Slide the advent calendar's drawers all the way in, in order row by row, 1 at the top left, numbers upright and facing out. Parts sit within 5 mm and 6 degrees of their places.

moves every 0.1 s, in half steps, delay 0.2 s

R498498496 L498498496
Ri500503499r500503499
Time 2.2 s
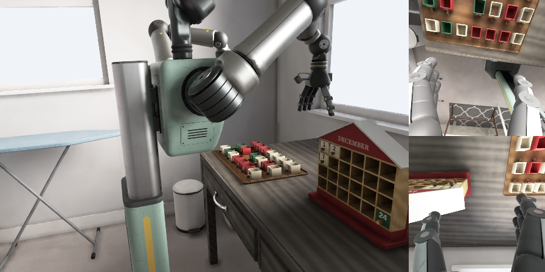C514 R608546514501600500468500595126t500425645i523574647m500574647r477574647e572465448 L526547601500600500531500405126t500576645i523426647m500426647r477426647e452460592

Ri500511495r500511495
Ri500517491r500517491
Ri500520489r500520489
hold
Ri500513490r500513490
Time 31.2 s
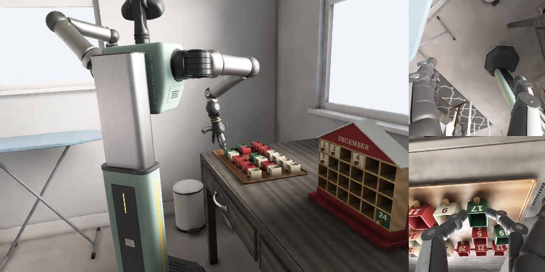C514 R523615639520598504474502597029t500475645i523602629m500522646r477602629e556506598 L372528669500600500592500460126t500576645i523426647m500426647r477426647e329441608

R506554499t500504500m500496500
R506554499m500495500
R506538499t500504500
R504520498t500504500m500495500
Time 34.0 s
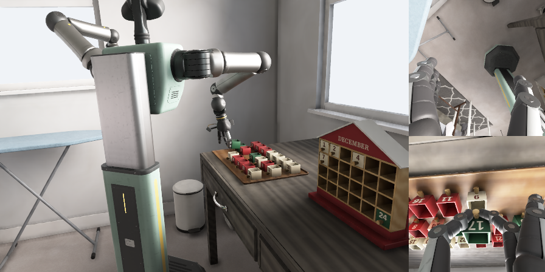C514 R532608617520598504474502597006t500486644i523589640m500510646r477589640e571501579 L372528669500600500592500460126t500576645i523426647m500426647r477426647e329441608

R535500396i500496502r500496502
R535500396500498500500i500494503r500494503
R535500396
R536498394i500495502r500495502
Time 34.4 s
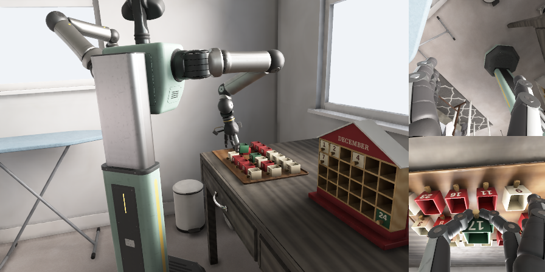C514 R540608595520598504474502596007t500486644i523586641m500510646r477586641e580501557 L372528669500600500592500460126t500576645i523426647m500426647r477426647e329441608

R535498396i500496502r500496502
R534498397498498499500i500496502r500496502
R535500396
R535500396e443508311
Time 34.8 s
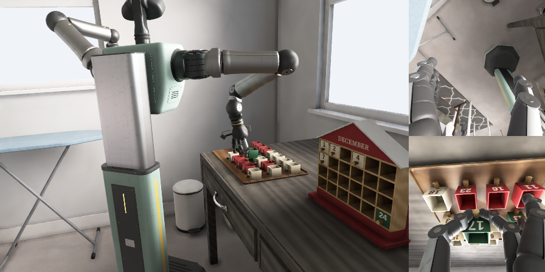C514 R547608575520598504473501596007t500486644i523580644m500510646r477580644e583503532 L372528669500600500592500460126t500576645i523426647m500426647r477426647e329441608

R536498391e418494311
R536496394e398484331
R536498394498498499500e381482351
R535498396e371480370 Le502498501
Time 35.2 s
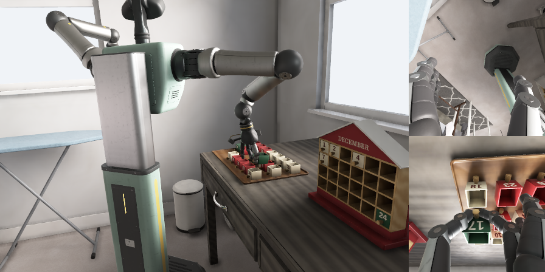C514 R556608550520598504472502596007t500486644i523578645m500510646r477578645e565503483 L372528669500600500592500460126t500576645i523426647m500426647r477426647e329441609

R532498396t500512495m500481491e373478399
R532498396501498498500t500511496i500499500m500483493r500499500
R531498398t500510496m500485493e402456448
R533498394e435430475
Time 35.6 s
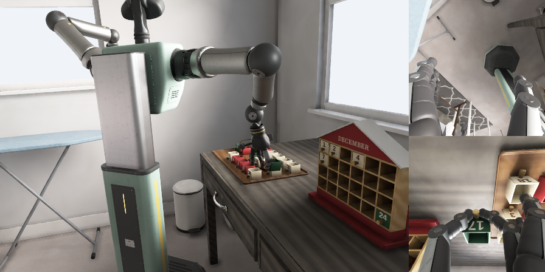C514 R564608528520598504472502596006t500486644i523578645m500510646r477578645e538498459 L372528669500600500592500460126t500576645i523426647m500426647r477426647e329440609

R534496397501496496500e463416497
R534496400500494493500e480416508
R533496399500496493500e494424515
R533496399501496491500e505434521
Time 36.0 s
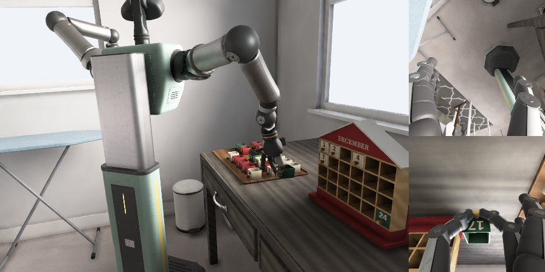C514 R571608505522597505470502595007t500486644i523577645m500510646r477577645e528481457 L372528669500600500592500460126t500576645i523426647m500426647r477426647e329441609

R534496397501496491500e516444526
R533496399501496491500t500511495i500501500m500483492r500501500e526458530
R533496399501496491500t500510496m500485493e535470531
R533496399501496491500e528488519
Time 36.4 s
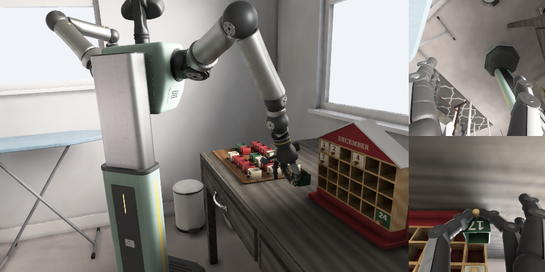C514 R579607483528596506467503594007t500486644i523577645m500510646r477577645e532468462 L372528669500600500592500460126t500576645i523426647m500426647r477426647e329441609

R534496397500496490500
R533496399501496488500
R531494398502496489500
R532494396501496491500
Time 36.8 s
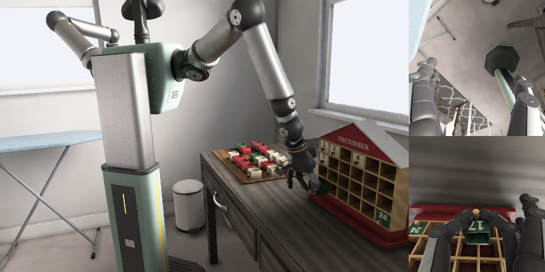C514 R587606461534594508464505593007t500486644i523578645m500510646r477578645e534469463 L372528669500600500592500460126t500576645i523426647m500426647r477426647e329441609

R535494410500498493500e486536481
R539496429500498493500e488540482
R539498457e500532490
R536498483
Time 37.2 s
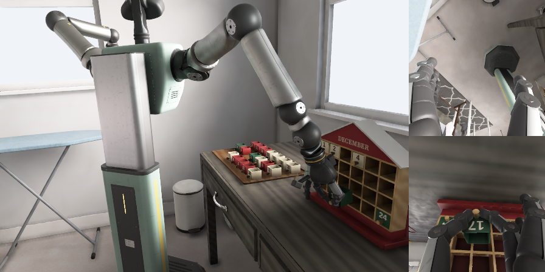C514 R595605440539591510462506592007t500486644i523578645m500510646r477578645e531477459 L372528669500600500592500460126t500576645i523426647m500426647r477426647e329441609

R523498499
hold
hold
hold
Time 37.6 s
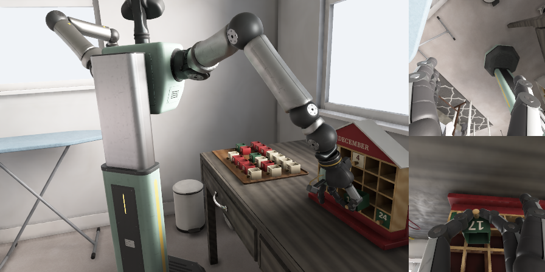C514 R601606436540591510462507592007t500486644i523578645m500510646r477578645e533480459 L372528669500600500592500460126t500576645i523426647m500426647r477426647e329441609

hold
R500498500
hold
R499498502
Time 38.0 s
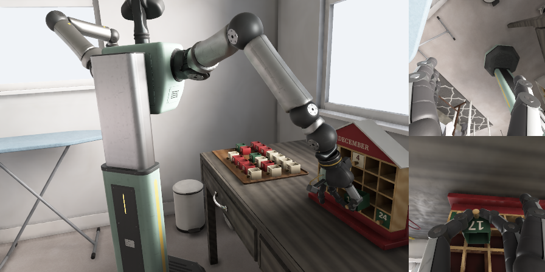C514 R601605436540591510462507592007t500486644i523578645m500510646r477578645e533480459 L372528669500600500592500460126t500576645i523426647m500426647r477426647e329441609

hold
R499498502
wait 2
R508496503504498498500
R517494504508496498500
R518494505
